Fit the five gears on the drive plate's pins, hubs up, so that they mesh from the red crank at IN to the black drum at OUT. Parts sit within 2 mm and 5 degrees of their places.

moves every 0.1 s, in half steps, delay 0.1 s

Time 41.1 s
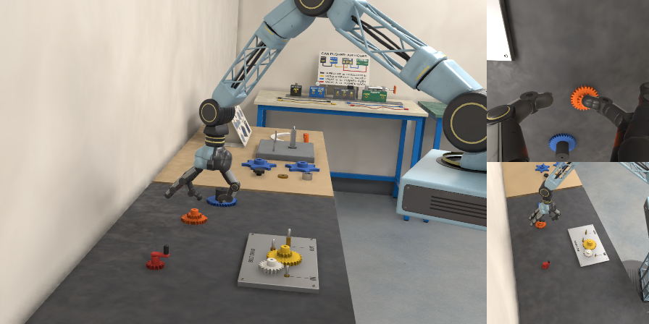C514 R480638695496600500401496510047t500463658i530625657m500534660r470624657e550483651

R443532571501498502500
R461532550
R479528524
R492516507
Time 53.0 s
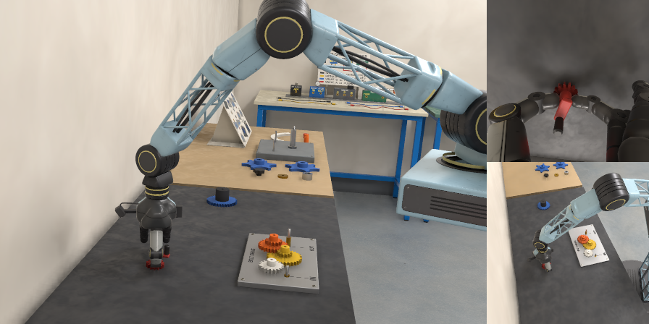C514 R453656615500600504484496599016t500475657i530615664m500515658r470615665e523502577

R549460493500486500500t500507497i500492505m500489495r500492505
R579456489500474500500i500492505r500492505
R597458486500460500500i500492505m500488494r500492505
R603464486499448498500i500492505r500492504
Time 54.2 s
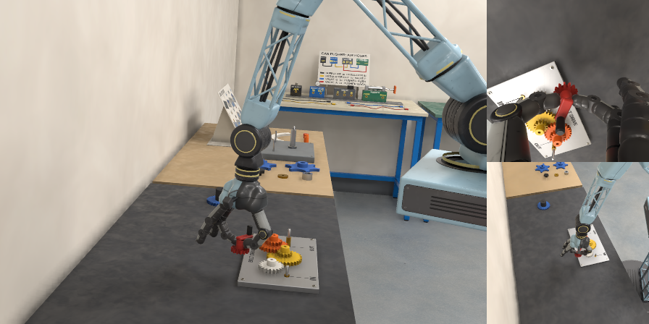C514 R510638608495600503411495545015t500476657i530597676m500515660r470595676e550460594

R605508486499454498500
R597516486497462499500
R565522492497476499500
R535524496499488498500
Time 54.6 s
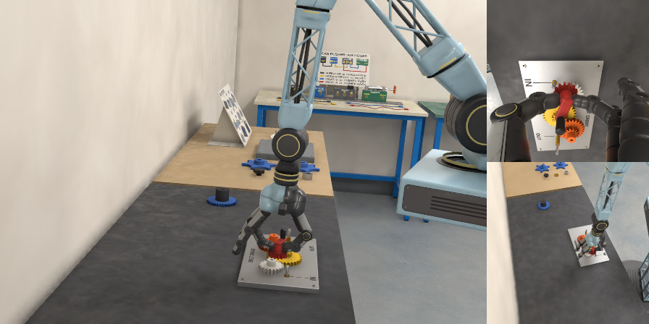C514 R532640605495600501401495510015t500476657i530597676m500515660r470595676e554457601

R514516497
hold
hold
hold
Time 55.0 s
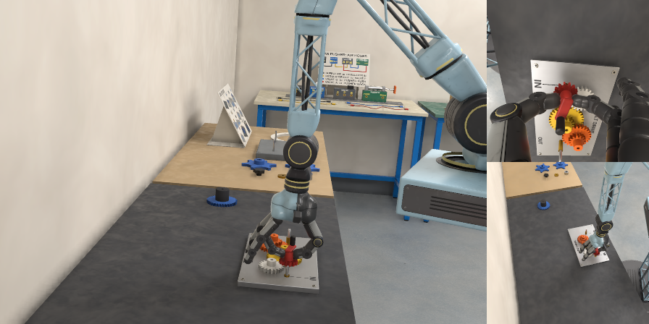C514 R537643604496600501400496505015t500476657i530597676m500515660r470595676e552459602

hold
hold
R501502502
R499506503503500501500
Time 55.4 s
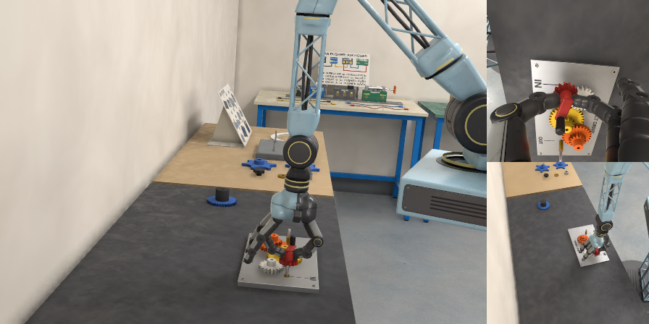C514 R537643604496600500400496505015t500476657i530597676m500515660r470595676e552459602

R498510501503502501500
R500510500
R501510502
R501512502
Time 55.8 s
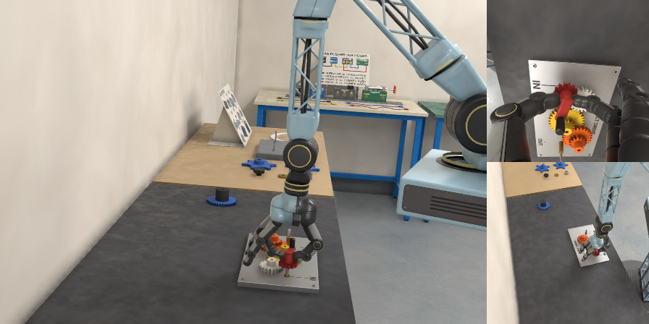C514 R537645604495600502400495506015t500476657i530597676m500515660r470595676e550461601

R499512498
R499510498
R500510500
R501512502
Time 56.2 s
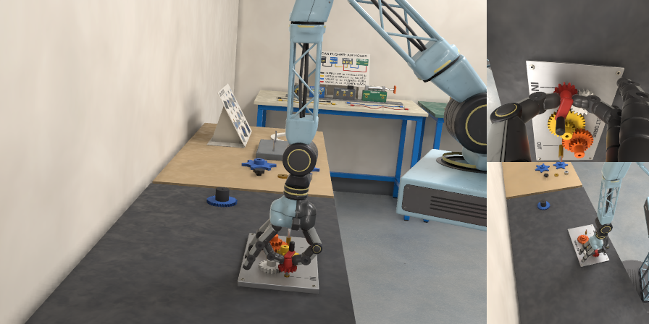C514 R537648604495600502400495506015t500476657i530597676m500515660r470595676e548463601

R500512500
R500510500
R500510500
R500510500
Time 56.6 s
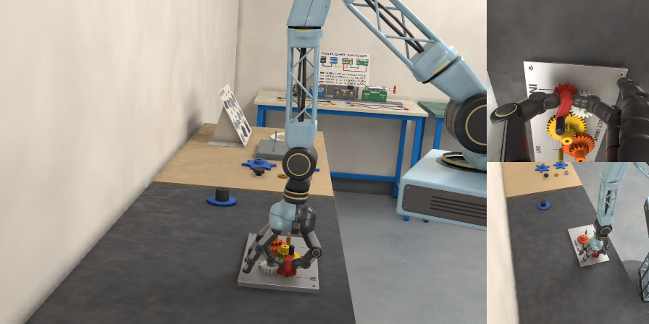C514 R537650604495600502400495506015t500476657i530597676m500515660r470595676e546465602

R500508500
R500504500
hold
hold
Rt500503499m500494497
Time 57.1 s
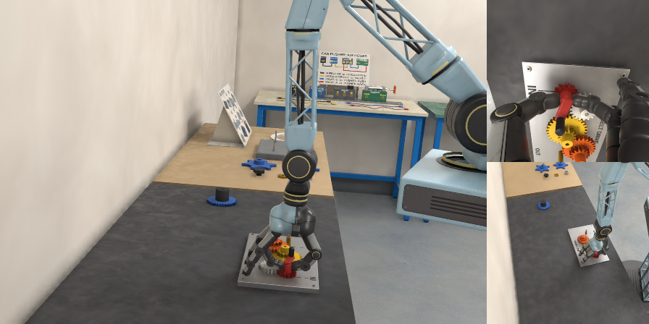C514 R537651604495600502400495506015t500476657i530597676m500515660r470595676e544467602

R501500502t500500501m500499500
R501498502t500499500m500501500
hold
R500500500t500499499
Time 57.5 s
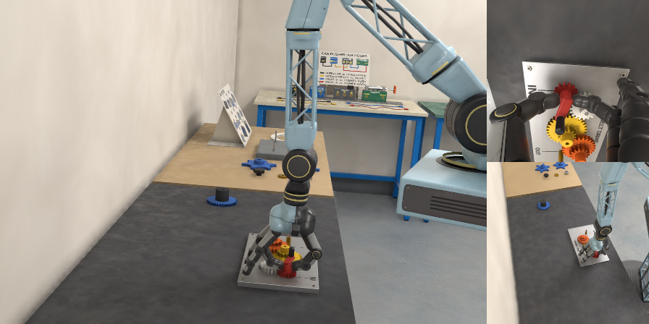C514 R537651604495600502400495506019t500475658i530597676m500517660r470595676e544467602

Rt500499499m500501499
Rt500495500i500502499m500505500r500502499
Rt500491502i500514492m500513500r500515492
Rt500489500i500521487m500514500r500517491
Rt500489504i500520487m500513500r500516490
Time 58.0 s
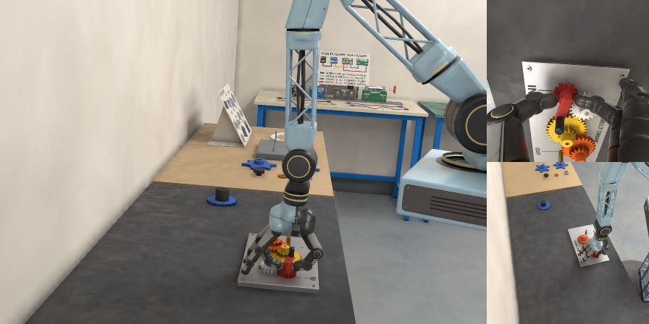C514 R537651604495600502400495506031t500469658i530604672m500524660r470603672e544467602

R500496500t500489509i500513490m500511505r500515489
R500484500t500489514i500509493m500511511r500513490
R500466500t500490515m500507513r500510492
R501440502t500490510m500507512
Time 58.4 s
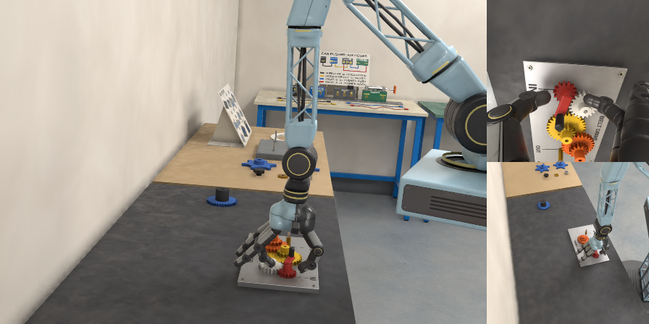C514 R537649604495600502400495506060t500456668i530619662m500540668r470621660e546465602

R497418510t500495505i500505496m500507508r500502498
R491416533i500504496
R483426559t500502500i500503497
R474444582
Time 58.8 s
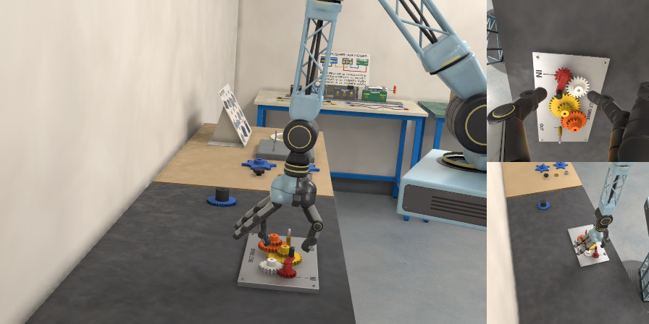C514 R535632609495600502400495506076t500448676i530624658m500548678r470624657e560451602

R470458596501500496500t500502499
R470470600501502496500t500501499e524494549
R468476601e516500552
R469482603e511506555
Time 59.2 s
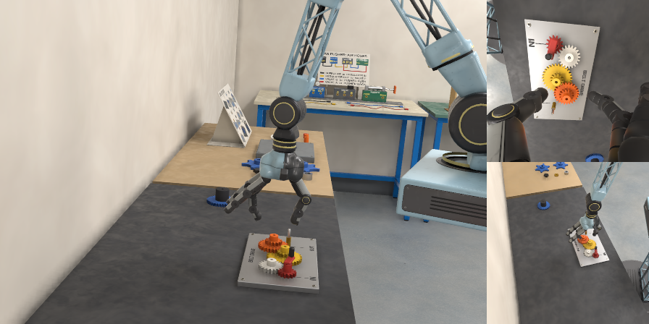C514 R529623630497600502400497506074t500450676i530625657m500548678r470624657e570446613

R467488605t500499500e505512556
R467492605e502516552
R469494603499502498500
R469496603
